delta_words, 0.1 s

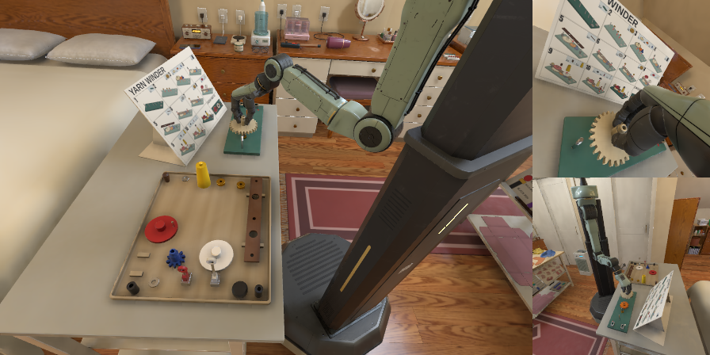R -60 526 843, -2 100 2, -78 -3 63, 10, tips 20 40 148, 31 69 150, 8 70 150, -13 52 68. Base. Camera 630, 4 70 71, 100 -5 0

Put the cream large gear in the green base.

R down 4 tipaway 0 close 10t503518494i498490496m499491496r500500500 B500500500
